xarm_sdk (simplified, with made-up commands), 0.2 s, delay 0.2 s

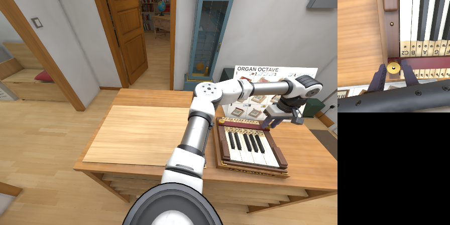R 657 -454 988, 1 0 -100, -10 99 0, 35. Base. Camera 251 6 1460, 70 5 -71, 7 -100 0
arm.set_servo_cartesian([656.8, -453.5, 987.7, -179.8, 0.3, -174.0])
arm.set_gripper_position(274)
base.move(0.0, 0.0, 0.0)

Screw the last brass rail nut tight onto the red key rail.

arm.set_servo_cartesian([656.8, -453.6, 987.6, -179.6, 0.0, -117.5])
base.move(-0.1, 0.0, 0.0)
